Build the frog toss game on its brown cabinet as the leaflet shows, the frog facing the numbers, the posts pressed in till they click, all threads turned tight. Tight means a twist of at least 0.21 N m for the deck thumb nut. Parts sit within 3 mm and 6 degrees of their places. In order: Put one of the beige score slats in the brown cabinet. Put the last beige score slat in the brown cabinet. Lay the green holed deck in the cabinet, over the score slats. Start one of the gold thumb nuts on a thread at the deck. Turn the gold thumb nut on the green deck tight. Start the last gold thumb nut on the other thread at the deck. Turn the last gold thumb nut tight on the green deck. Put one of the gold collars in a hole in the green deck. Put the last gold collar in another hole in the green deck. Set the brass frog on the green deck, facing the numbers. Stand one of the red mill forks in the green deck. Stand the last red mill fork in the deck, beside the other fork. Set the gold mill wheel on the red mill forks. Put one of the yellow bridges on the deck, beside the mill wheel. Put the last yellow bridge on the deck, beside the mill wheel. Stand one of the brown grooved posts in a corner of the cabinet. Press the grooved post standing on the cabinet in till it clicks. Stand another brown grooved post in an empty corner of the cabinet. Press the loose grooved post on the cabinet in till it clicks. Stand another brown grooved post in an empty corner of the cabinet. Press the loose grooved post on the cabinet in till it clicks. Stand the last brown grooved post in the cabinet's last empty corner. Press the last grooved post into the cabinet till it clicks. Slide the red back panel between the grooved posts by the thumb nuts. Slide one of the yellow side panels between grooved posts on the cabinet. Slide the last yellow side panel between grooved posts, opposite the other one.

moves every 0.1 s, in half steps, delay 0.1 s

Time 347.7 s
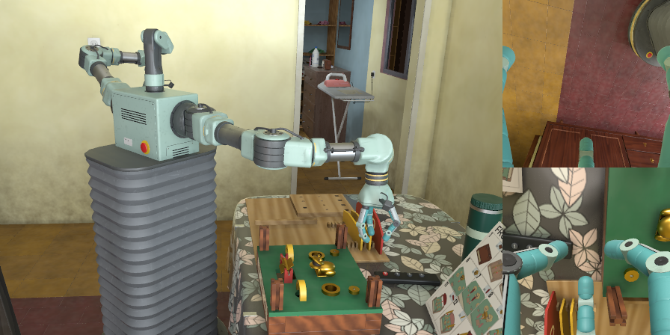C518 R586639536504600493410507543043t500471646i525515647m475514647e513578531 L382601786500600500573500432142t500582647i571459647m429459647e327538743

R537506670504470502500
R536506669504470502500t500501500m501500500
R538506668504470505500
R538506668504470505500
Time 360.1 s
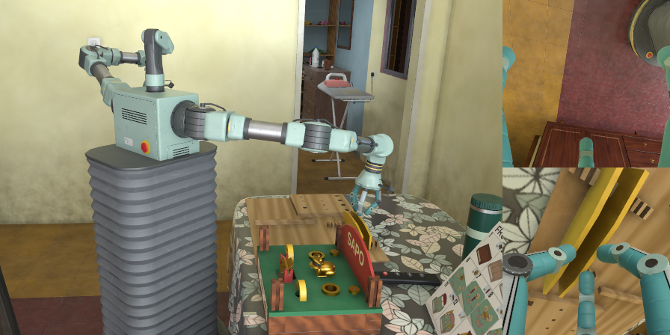C518 R598658619483598498402483493026t500479646i518511646m482511646e548584586 L382601786500600500573500432142t500582647i571459647m429459647e326538742

R498504501
hold
hold
hold
R497512500
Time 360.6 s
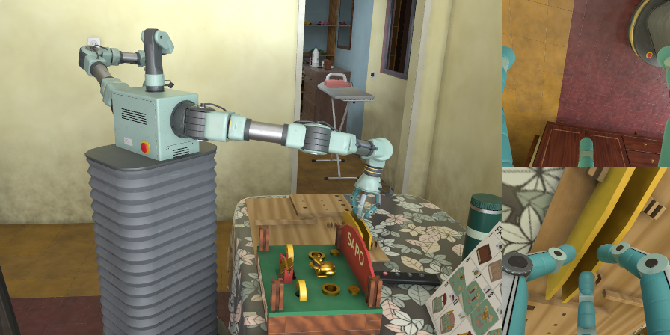C518 R599661620483598498402483493026t500479646i518511646m482511646e548585589 L382601786500600500573500432142t500582647i571459647m429459647e326538742

R497526500
R497536500
R499534498
R497522497
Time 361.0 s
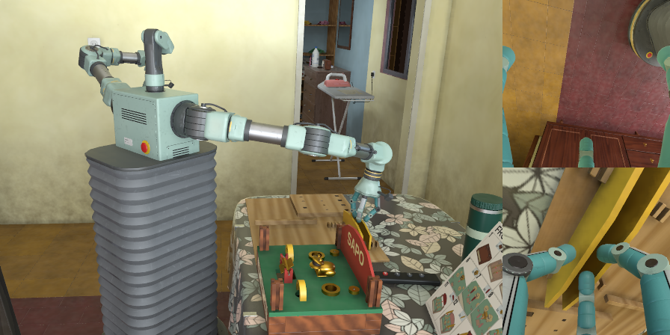C518 R599666620483598498402483493026t500479646i518511646m482511646e548587590 L382601786500600500573500432142t500582647i571459647m429459647e326538742

R497510497
hold
hold
Rt500504500i497498500m503498500
Rt500505500i496497500
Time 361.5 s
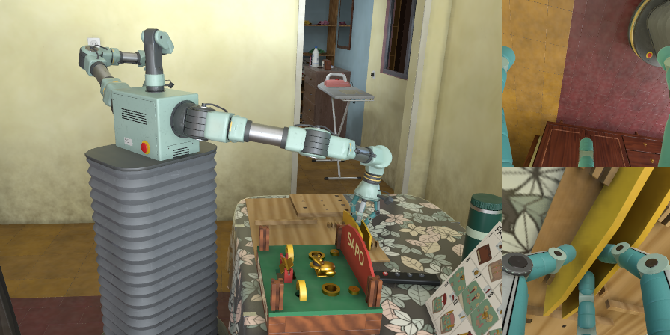C518 R599668620483598498402483493026t500479646i518511646m482511646e548589590 L382601786500600500573500432142t500582647i571459647m429459647e326538742

Rt500505500m504497500
Rt500505500i496497500m504497500
Rt500505500i496498500m504498500
Rt500505500i496498500m504498500
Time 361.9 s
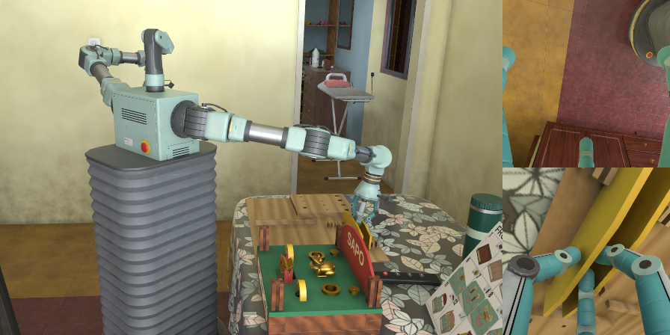C518 R599668620483598498402483493015t500485647i514508647m486508646e548589590 L382601786500600500573500432142t500582647i571459647m429459647e326538742

Rt500499500i495497500m504497500
Rt500499500i495497500m504497500
Ri495496499m505496499
Ri494496499m505497499
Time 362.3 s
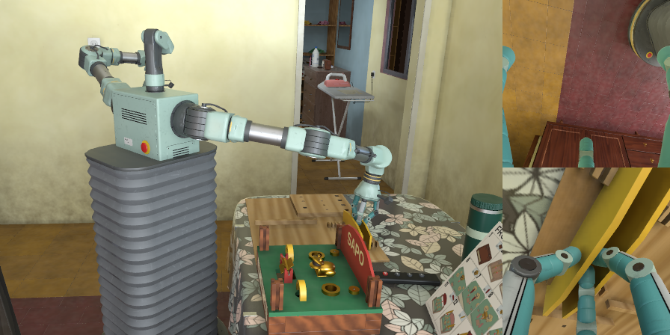C518 R599668620483598498402483493010t500485647i509506648m490506647e548589590 L382601786500600500573500432142t500582647i571459647m429459647e326538742

Rt500501499i495496499m505497499
Rm505497500
Rt500506498i495496497m504497498
Rt500513494i486491490m513492491
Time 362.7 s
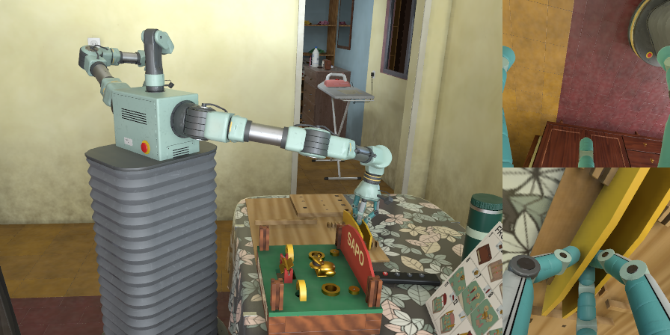C518 R599668620483598498402483493006t500484647i507504648m493505648e548589590 L382601786500600500573500432142t500582647i571459647m429459647e326538742

Rt500520490i478487482m521488483
Rt500521488i476485480m523486481
R497492500
R497474500
R496448498
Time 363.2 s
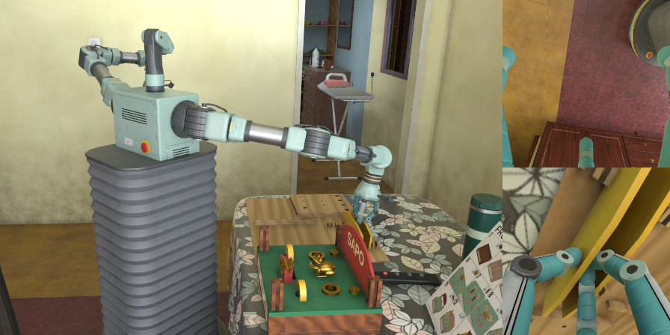C518 R599668620483598498402483493002t500486647i505504646m495504646e548589590 L382601786500600500573500432142t500582647i571459647m429459647e326538742

R496410495
R493378488500502500500
R486354473502508499500
R478346451502516499500
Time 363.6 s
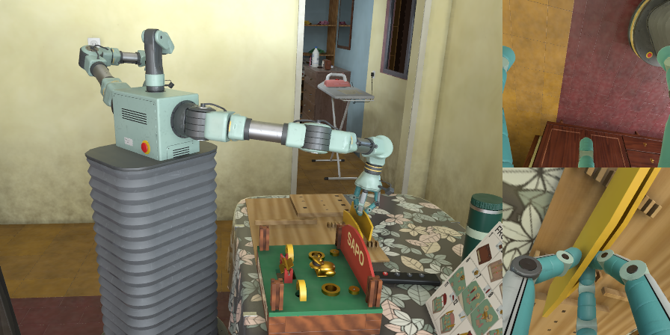C518 R598653619483599498402483493002t500486646i505504646m495504646e548580584 L382601786500600500573500432142t500582647i571459647m429459647e326538742

R466356422500526497500
R457374399500534497500
R446400376500542497500
R439422361500548497500
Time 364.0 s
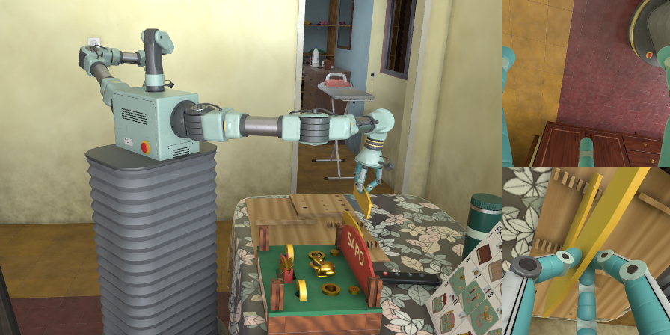C518 R594633609485599501401485505002t500486646i505504646m495504646e543573571 L382601786500600500573500432142t500582647i571459647m429459647e326538742

R436446351497552497500
R434462345497554497500
R433474343496554495500
R432480342497554497500
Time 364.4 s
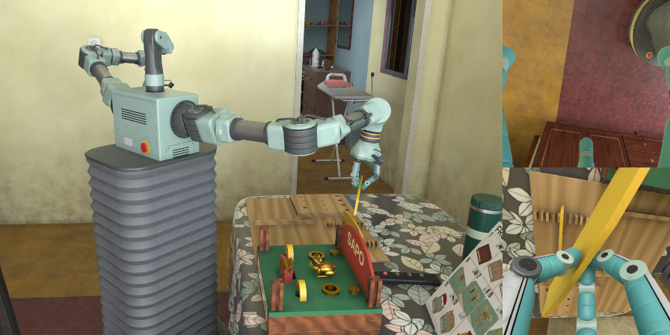C518 R585622586488599504406488533002t500486646i505504646m495504646e531575549 L382601786500600500573500432142t500582647i571459647m429459647e327538742

R432482342496554495500e404522410
R430482340495556497500e399496417 Le504496502
R430480340495556497500e395474420
R430478340495554497500e394458432 Le503500500
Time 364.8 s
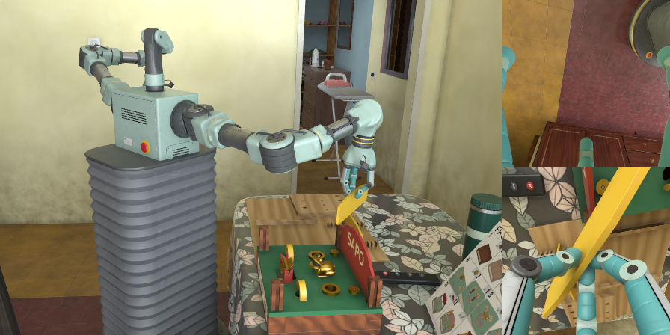C518 R573619557493600506423491563002t500486646i505504646m495504646e511580529 L382601786500600500573500432142t500582647i571459647m429459647e327538743

R432476342495554497500e401458444
R432478342493554498500e407454454
R432482342493554498500e411464464
R432486342493554498500e422474470
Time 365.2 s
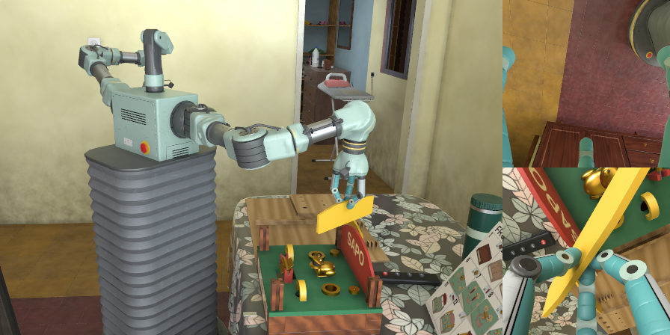C518 R562616530497600505446494584002t500486646i505504646m495504646e494573521 L382601786500600500573500432142t500582647i571459647m429459647e327538742

R433494343493554498500
R434508345493554498500
R437534355493550498500
R445556375494544499500
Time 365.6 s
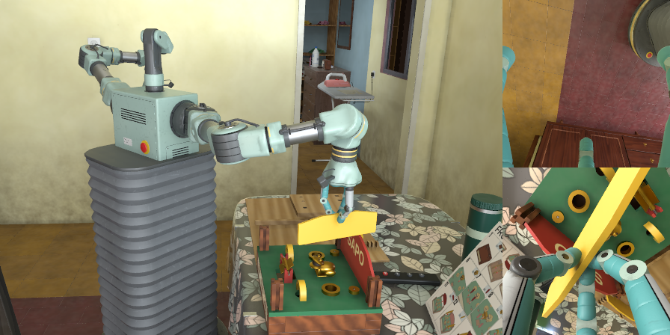C518 R553615507499600503471497596002t500486646i505504646m495504646e486571518 L382601786500600500573500432142t500582647i571459647m429459647e327538743

R460570412496530498500e481548492 Le500502500
R476568448497518500500e492548496
R490548478e494542499
Re500520500
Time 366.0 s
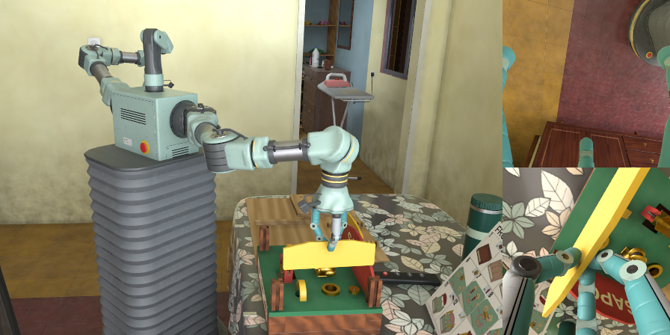C518 R546626490500600501491499600002t500486646i505504646m495504646e482577516 L382601786500600500573500432142t500582647i571459647m429459647e327538743

hold
R497498500
hold
hold
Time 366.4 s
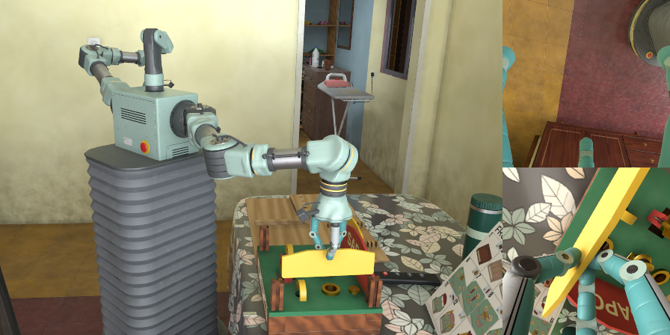C518 R546629489500600500492500600002t500486646i505504646m495504646e482580516 L382601786500600500573500432142t500582647i571459647m429459647e327538743

hold
hold
R497502500504502502500
R499506498508502504500
R499510498510502502500
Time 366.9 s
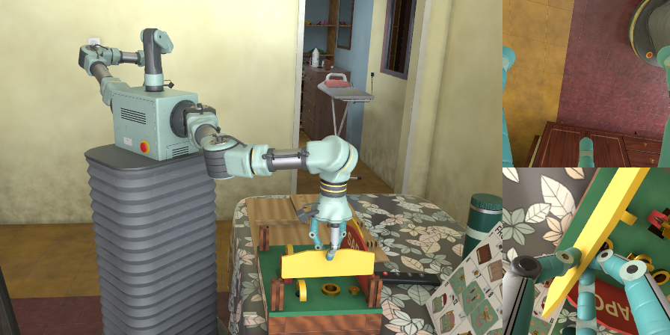C518 R545629489499600501493499600002t500486646i505504646m495504646e482580516 L382601786500600500573500432142t500582647i571459647m429459647e327538743

R499510498
R498508501503500500500
R498506501
R497504500
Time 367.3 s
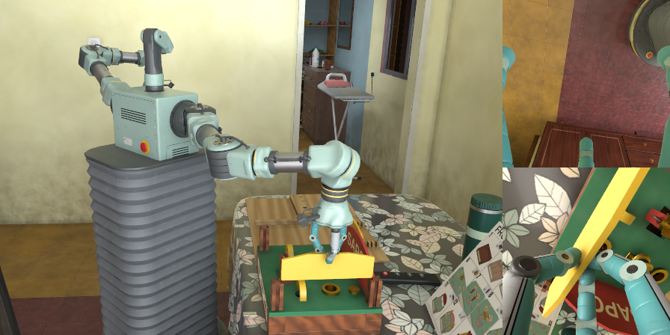C518 R546632489498600505493495600002t500486646i505504646m495504646e484580517 L382601786500600500573500432142t500582647i571459647m429459647e327538743

R497504500
R497506500
R499508498
R499508498
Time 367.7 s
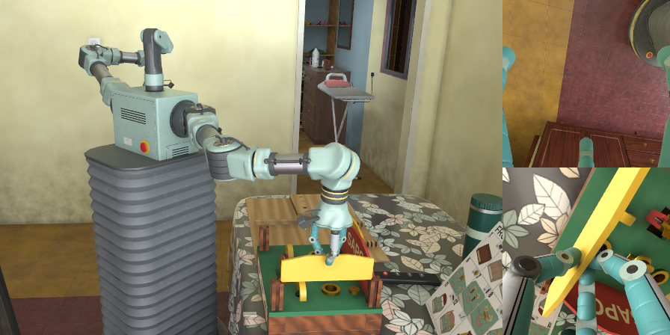C518 R546633489498600505493495600002t500486646i505504646m495504646e484581517 L382601786500600500573500432142t500582647i571459647m429459647e327538743

hold
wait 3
R498496501
R501496502
R503496500
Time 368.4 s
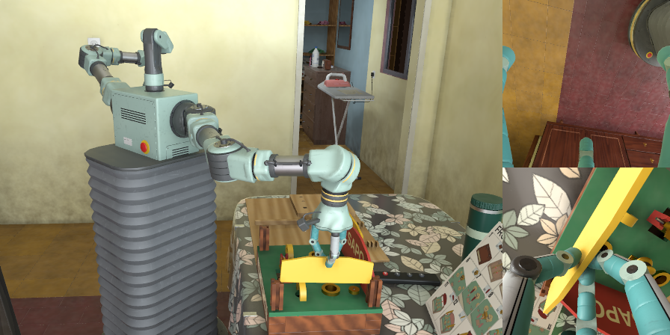C518 R546634489498600505493495600002t500486646i505504646m495504646e484582517 L382601786500600500573500432142t500582647i571459647m429459647e327538743

R503496500
hold
R497500500500500497500
R497502500
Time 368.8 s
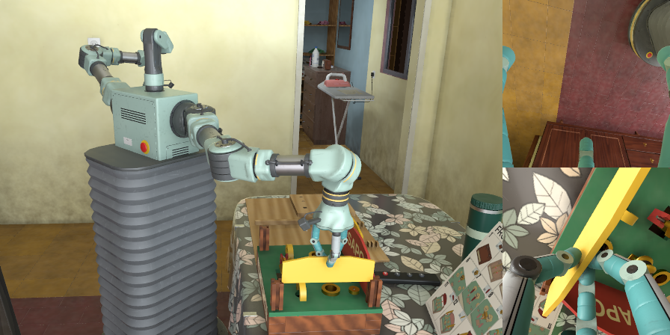C518 R546634489498600505493495600002t500486646i505504646m495504646e485581517 L382601786500600500573500432142t500582647i571459647m429459647e327538743

R494504499499500496500
R494504499501500494500
R494504499499500493500
R494502499501500494500
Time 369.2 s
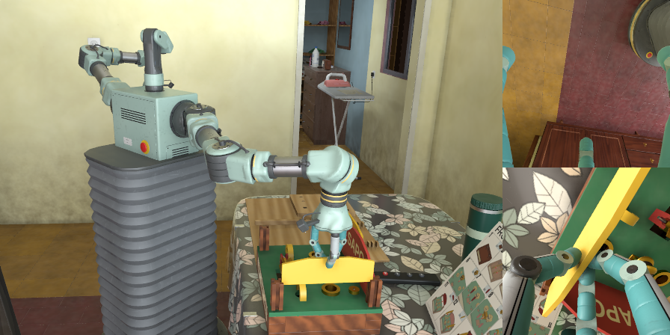C518 R546635489500600504493496600002t500486646i505504646m495504646e483583517 L382601786500600500573500432142t500582647i571459647m429459647e327538743

hold
hold
hold
R499510498
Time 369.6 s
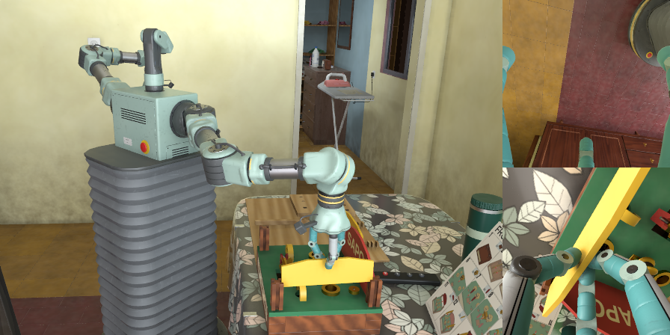C518 R546635489502600505493496600002t500486646i505504646m495504646e481584516 L382601786500600500573500432142t500582647i571459647m429459647e327538743

R499524498
R499542498500500503500
R500552500
R500556500499500506500
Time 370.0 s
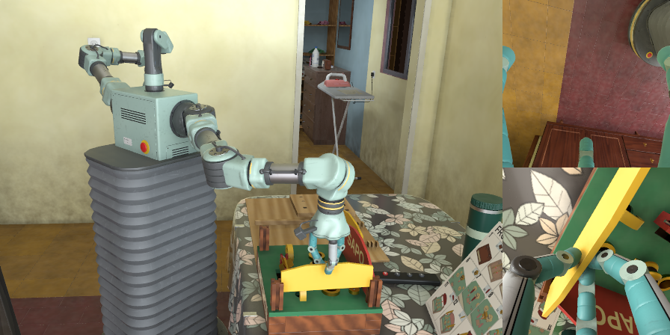C518 R546640489502600505493495600002t500486646i505504646m495504646e481586517 L382601786500600500573500432142t500582647i571459647m429459647e327538743

R500554500
R499544498499500506500
R497534500
R497518500
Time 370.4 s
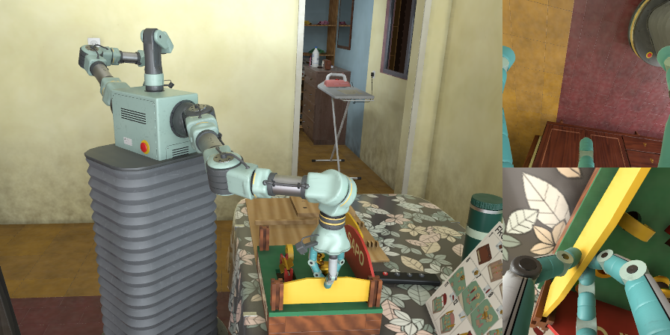C518 R546649489499600505493495600002t500486646i505504646m495504646e483590518 L382601786500600500573500432142t500582647i571459647m429459647e327538743

R497508500
hold
hold
hold
Rt500511495i488492492m512493492
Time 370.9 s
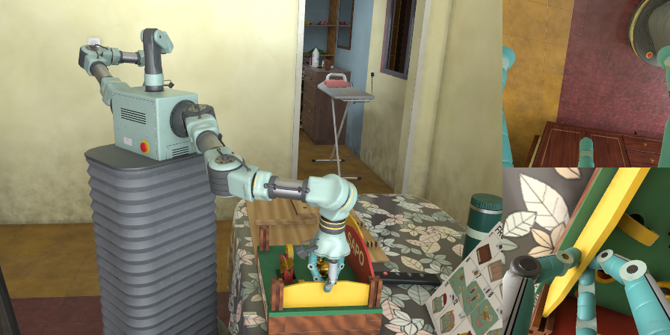C518 R546651489498600504493496600002t500486647i505504646m495504646e484592518 L382601786500600500573500432142t500582647i571459647m429459647e327538743

R497494500t500499500i499500500m501500500
Rt500498500i501501500m499501500
Rt500498500i502501500m498501500
R499494498t500497499i503501499m497501499
R499488498t500493499i510505499m491505499e498502501
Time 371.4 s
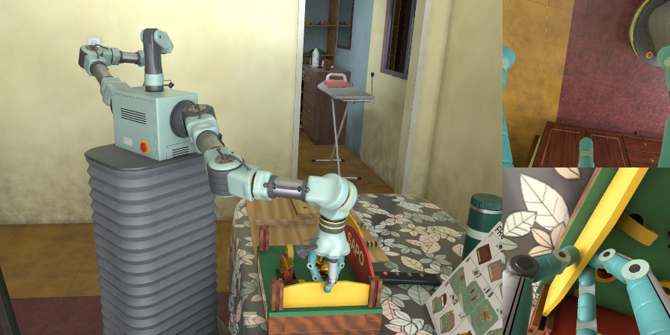C518 R546650489498600504493496600007t500483647i507505647m492505647e484591518 L382601786500600500573500432142t500582647i571459647m429459647e327538743

R499470498t500492500i511506500m490505500
R500448503500498500500t500497500i509505500
R504416517500494500500t500501500
R514396543500486500500
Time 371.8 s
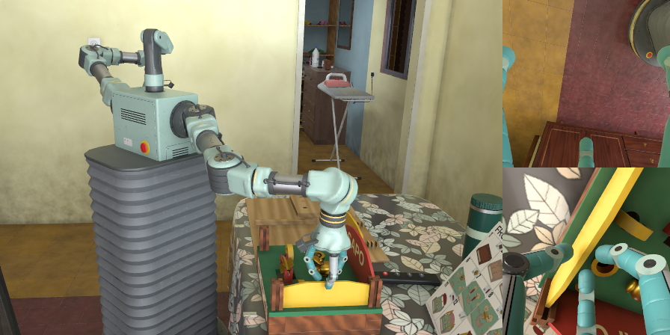C518 R546645489498600504493496600026t500477647i517510646m483510646e484590518 L382601786500600500573500432142t500582647i571459647m429459647e327538743

R528400583499472498500i501500500e499448496
R541422618499458498500e511468501
R550454645499450498500
R554478657500446500500
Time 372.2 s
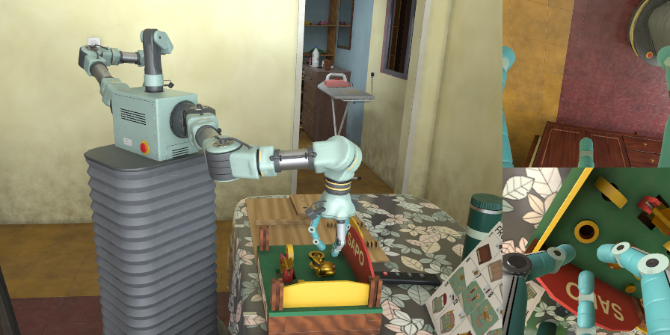C518 R551630503498600503476497597026t500479646i518511646m482511646e484581517 L382601786500600500573500432142t500582647i571459647m429459647e327538743

R554496659500444500500
R554506659500444500500e562506522
R554510659502444499500e572514529
R555512661502444499500
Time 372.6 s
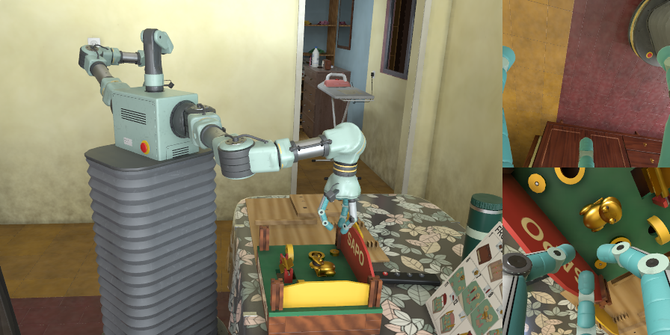C518 R561630533497600501444498583026t500479646i518511646m482511646e494581520 L382601786500600500573500432142t500582647i571459647m429459647e327538743

R555512661500444497500
R554512659500444497500
R554514659500444497500
R554514659502444499500e599490569
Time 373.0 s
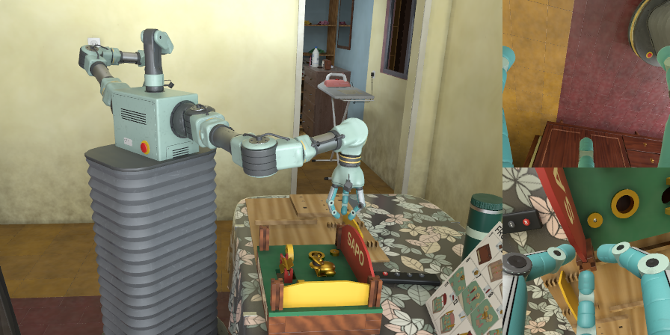C518 R569632556498600500423498564026t500479646i518511646m482511646e505582526 L382601786500600500573500432142t500582647i571459647m429459647e327538743

R554514659502444499500e602488579
R554514659500444497500
R556518658500446497500
R553528658500446497500
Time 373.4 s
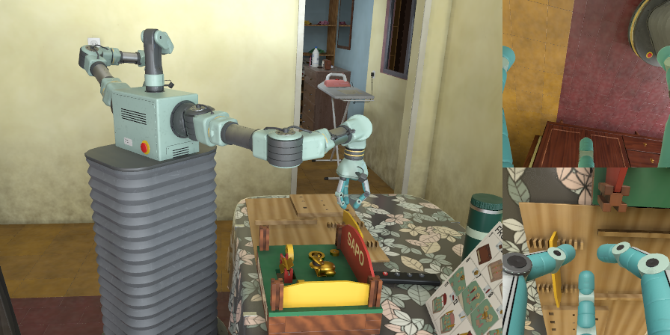C518 R580636586499600499405499532026t500479646i518511646m482511646e526578542 L382601786500600500573500432142t500582647i571459647m429459647e327538743

R552542653503448497500
R547560644503450497500
R541584624503456497500
R534600599500464497500e554514598
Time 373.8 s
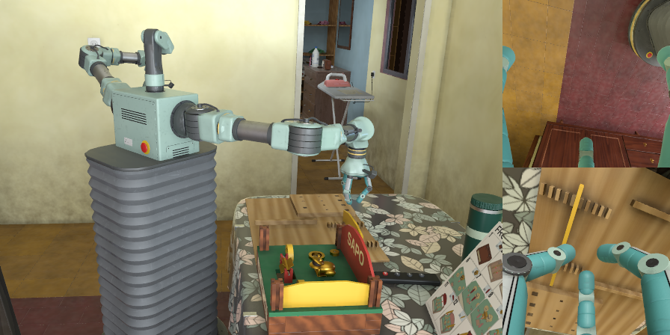C518 R587643608499600500400499507026t500479646i518511646m482511646e536577556 L382601786500600500573500432142t500582647i571459647m429459647e327538743

R522600562500476497500
R511584532
R503554510
hold
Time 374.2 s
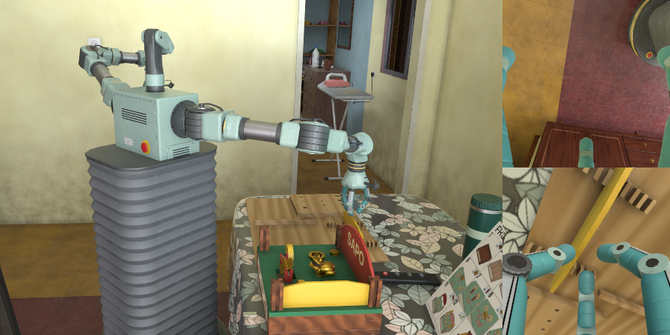C518 R591659619500600499400500493026t500479646i518511646m482511646e543580570 L382601786500600500573500432142t500582647i571459647m429459647e327538742

R499506498502500499500
hold
hold
hold
hold
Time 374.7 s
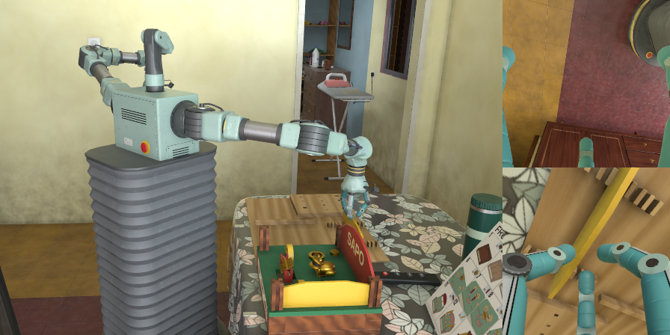C518 R591661620500600500400500493026t500479646i518511646m482511646e544581571 L382601786500600500573500432142t500582647i571459647m429459647e327538742

hold
R499498496
hold
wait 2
R498512501
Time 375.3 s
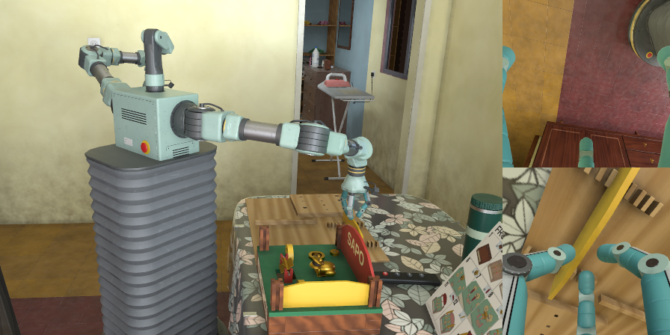C518 R591661619500600500400500493026t500479646i518511646m482511646e544581571 L382601786500600500573500432142t500582647i571459647m429459647e327538742

R498526501
R498536501
R500534500
R499522498
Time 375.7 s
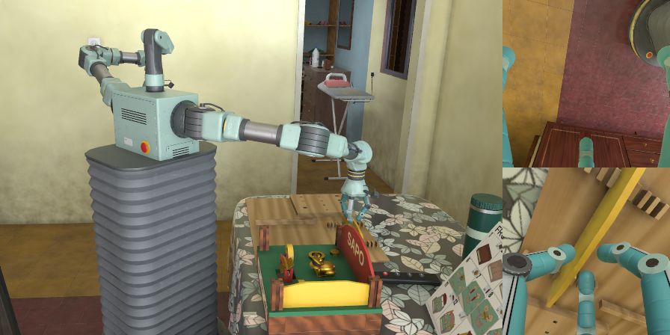C518 R591665619500600500400500493026t500479646i518511646m482511646e544582572 L382601786500600500573500432142t500582647i571459647m429459647e327538742

R499510498
hold
hold
hold
Rt500505500i496498500m504498500
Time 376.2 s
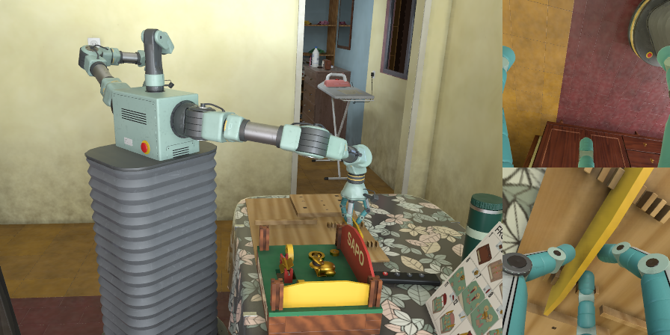C518 R591668619500600500400500493026t500479646i518511646m482511646e544584572 L382601786500600500573500432142t500582647i571459647m429459647e327538742

hold
Ri496498500m504498500
Rt500505500i496497500m504497500
Ri496497500m504497500
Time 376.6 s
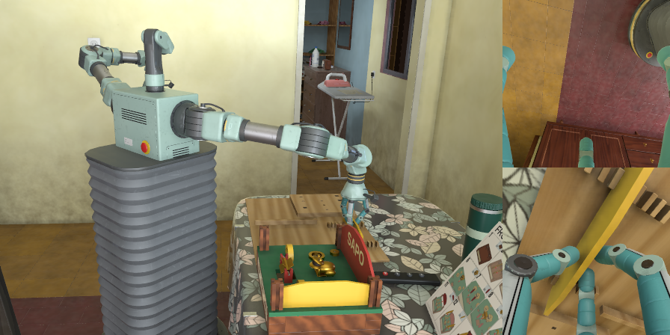C518 R591668619500600500400500493016t500484646i514508647m486508646e544584572 L382601786500600500573500432142t500582647i571459647m429459647e327538742

Rt500505500i496497500m504497500
Rt500499500i496497500m504497500
Rt500499500i500500499m505497500
Ri501500500m505497500
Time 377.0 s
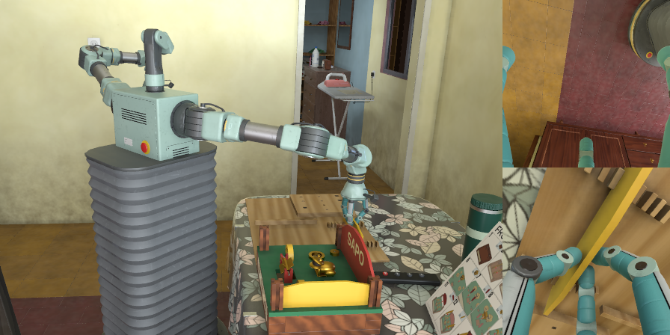C518 R591668619500600500400500493011t500485647i511506647m489506647e544584572 L382601786500600500573500432142t500582647i571459647m429459647e327538742

Rm505497500
Rt500504498i496498498m505497497
Rt500512495i487492493m513492491
Rt500518491i479488486m520487484
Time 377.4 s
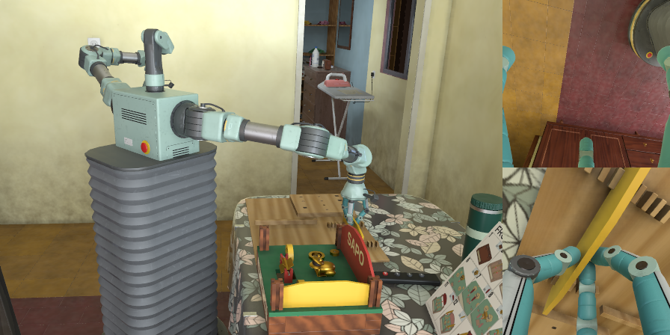C518 R591668619500600500400500493007t500485647i510506646m494505647e544584572 L382601786500600500573500432142t500582647i571459647m429459647e327538742

Rt500520489i479488485m520486483
R497486500i480488485
R497468500
R495438497500496500500m520486483
R490408490500492500500
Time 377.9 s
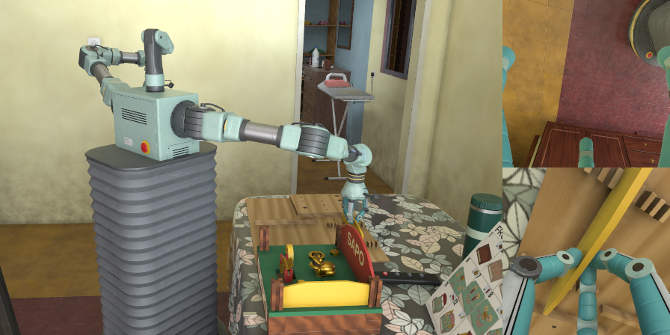C518 R591667619500600500400500493002t500487646i507505644m496504645e544583572 L382601786500600500573500432142t500582647i571459647m429459647e327538742

R476388473500480500500
R454382450500462500500
R433394426498442501500
R416408409498428501500
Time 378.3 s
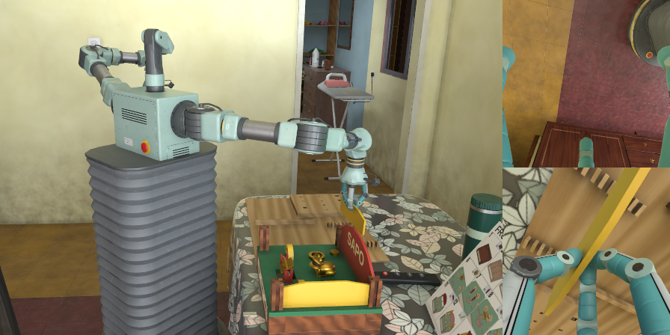C518 R587648615501600500402501479002t500487646i507505644m496504645e539577560 L382601786500600500573500432142t500582647i571459647m429459647e327538742

R406426396500420503500
R399438391500416503500
R397450388500412503500
R397456388500410500500e395528402
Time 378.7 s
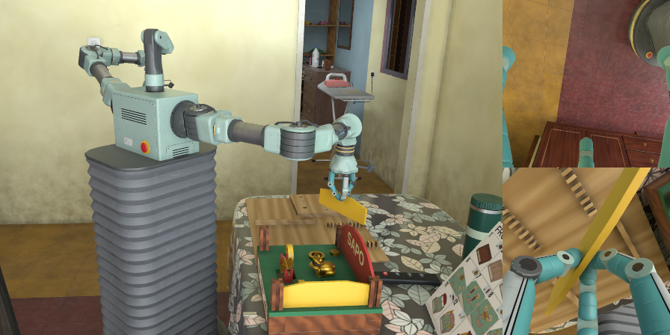C518 R574637600500600500417500444002t500487646i507505644m496504645e529578546 L382601786500600500573500432142t500582647i571459647m429459647e327538742

R396462386500408500500
R394464385500408500500
R396470386498410501500
R401474390498414501500e378482434
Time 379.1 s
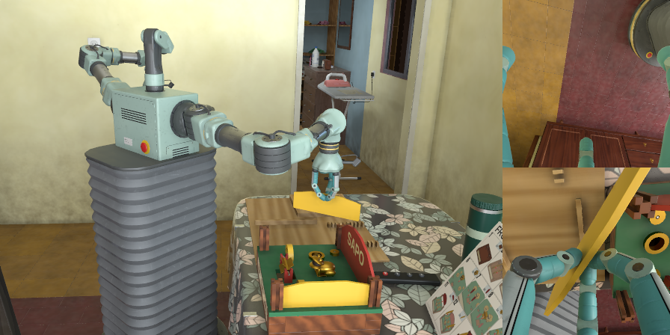C518 R557631582501600501456501410002t500487646i507505644m496504645e510582529 L382601786500600500573500432142t500582647i571459647m429459647e327538743

R413484405498426501500e389482448
R433498426498442501500e409490463
R455506451498462501500
R477506475498480501500
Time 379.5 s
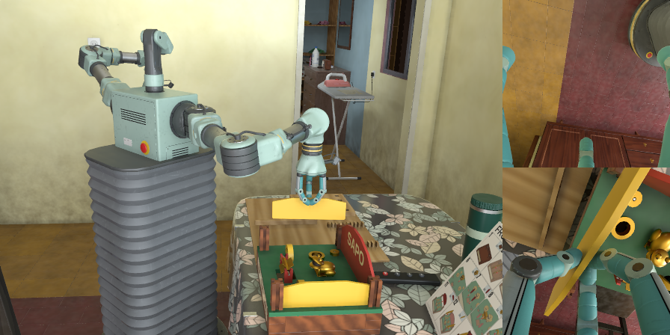C518 R543628565500600500498500400002t500487646i507505644m496504645e490580519 L382601786500600500573500432142t500582647i571459647m429459647e327538743

hold
R497500497
hold
hold
